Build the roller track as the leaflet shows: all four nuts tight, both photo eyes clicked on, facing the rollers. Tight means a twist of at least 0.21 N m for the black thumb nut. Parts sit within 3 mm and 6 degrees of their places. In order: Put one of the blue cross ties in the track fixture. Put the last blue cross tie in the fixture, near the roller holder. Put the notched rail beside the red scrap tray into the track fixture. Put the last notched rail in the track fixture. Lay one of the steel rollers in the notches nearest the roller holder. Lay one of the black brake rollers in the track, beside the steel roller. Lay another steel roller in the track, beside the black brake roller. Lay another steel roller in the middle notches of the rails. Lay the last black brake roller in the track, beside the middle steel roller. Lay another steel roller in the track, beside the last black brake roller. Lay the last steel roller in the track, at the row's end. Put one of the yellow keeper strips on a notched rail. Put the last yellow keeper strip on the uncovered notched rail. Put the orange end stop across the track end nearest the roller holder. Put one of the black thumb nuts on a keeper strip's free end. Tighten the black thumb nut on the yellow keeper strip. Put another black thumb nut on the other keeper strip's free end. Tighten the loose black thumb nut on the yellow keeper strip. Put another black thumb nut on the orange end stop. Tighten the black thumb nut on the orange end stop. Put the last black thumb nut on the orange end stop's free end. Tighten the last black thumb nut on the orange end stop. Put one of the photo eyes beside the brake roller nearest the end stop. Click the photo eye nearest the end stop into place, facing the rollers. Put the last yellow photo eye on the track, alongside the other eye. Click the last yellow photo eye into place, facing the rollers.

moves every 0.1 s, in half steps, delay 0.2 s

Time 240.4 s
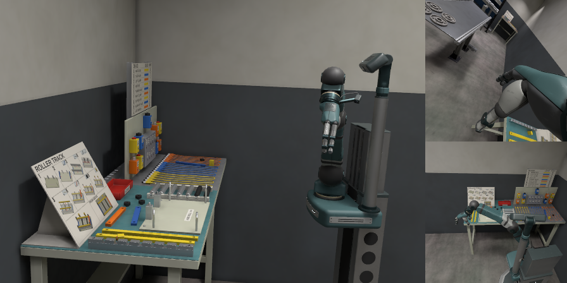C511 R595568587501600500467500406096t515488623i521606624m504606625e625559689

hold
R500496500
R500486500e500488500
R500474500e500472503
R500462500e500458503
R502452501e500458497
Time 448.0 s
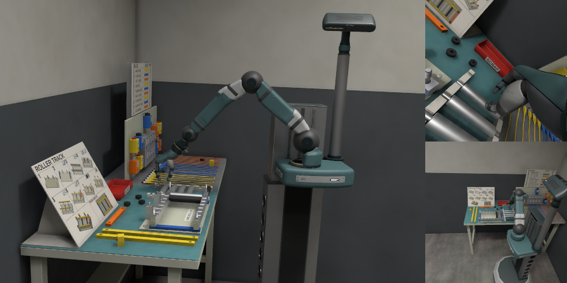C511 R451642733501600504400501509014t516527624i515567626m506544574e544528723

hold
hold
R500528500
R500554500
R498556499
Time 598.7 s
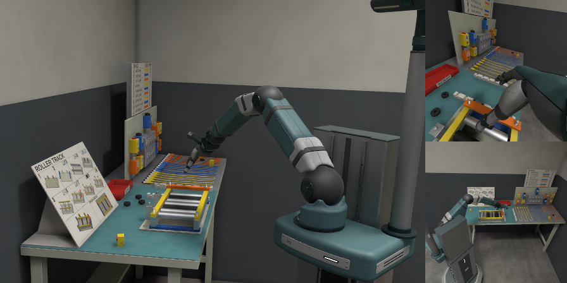C511 R479618700447585507508497600096t515488623i524605625m506607625e546536600

R497500498 B462498555
B457498563
B453497570
R498500499 B449496576
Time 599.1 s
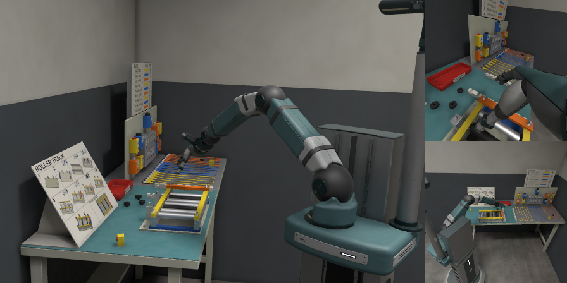C511 R469618694447585500495497600096t515488623i524605625m506607625e549536603

B446496581
B443496582
B442496584
B443495586
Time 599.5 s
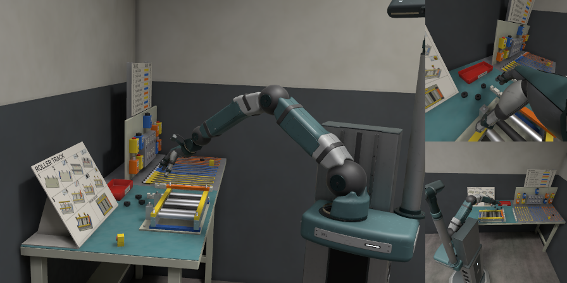C511 R455618680448585489474497596096t515488623i524605625m506607625e552536608

B444495585
B445496581
B447496576
B450496573
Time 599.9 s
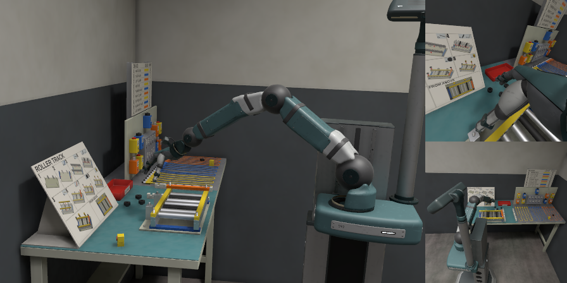C511 R443618661452585476451497587096t515488623i524605625m506607625e555536615

B455497566
B461497556
R500500500 B467498549
B472498540
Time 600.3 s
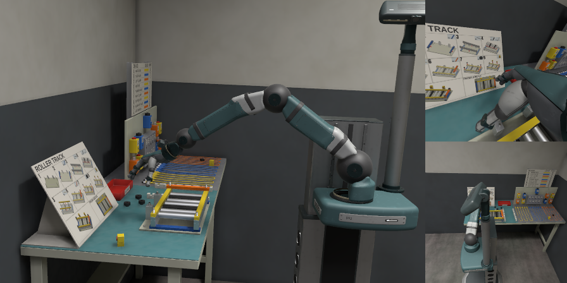C511 R437618644458585467434497575096t515488623i524605625m506607625e556536622

R500500500 B479499529
R502500501 B486499520
B494499511
R500498500 B494499506
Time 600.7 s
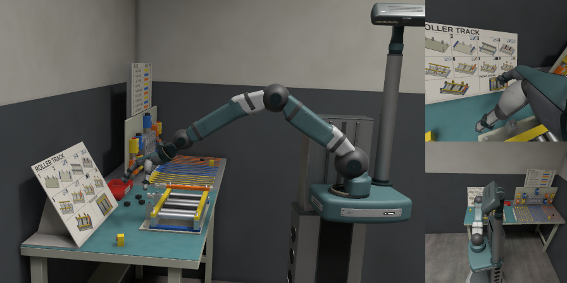C511 R435618633463585462426497567096t515488623i524605625m506607625e556536626

B488499506
B476499508
B465499509
B455499509
